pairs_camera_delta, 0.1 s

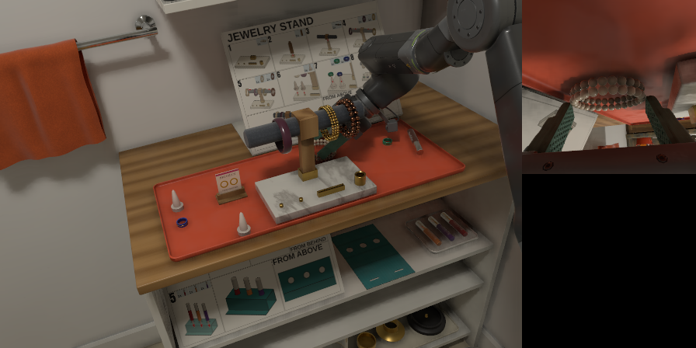R 139 -72 1036, -69 63 37, 7 56 -83, 77. Base. Camera 569, -11 -82 -56

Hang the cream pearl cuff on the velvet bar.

position x=-13 y=-16 z=-5 rotation rx=-0.1 ry=+1.2 rz=-2.1 grip=-8 | base forward=+0 left=+0 turn_left=+0.0
